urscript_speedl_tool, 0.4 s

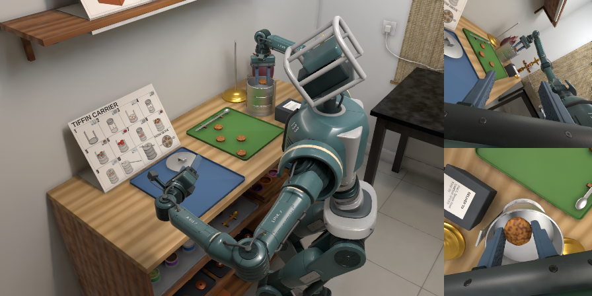R 172 867 1808, 2 99 -14, -100 1 -7, 40. L -122 804 1065, 28 0 96, 67 -71 -20, 68. Base. Camera 1050, -1 57 82, 100 3 0

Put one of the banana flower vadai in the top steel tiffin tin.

speedl(in_tool([-0.005, 0.000, 0.026, 0.00, 0.01, 0.00]), a=5) # right
rq_move(165) # right
speedl(in_tool([0.000, 0.000, 0.000, 0.00, 0.00, 0.00]), a=5) # left
rq_move(98) # left
set_base([0.000, 0.000, 0.000])
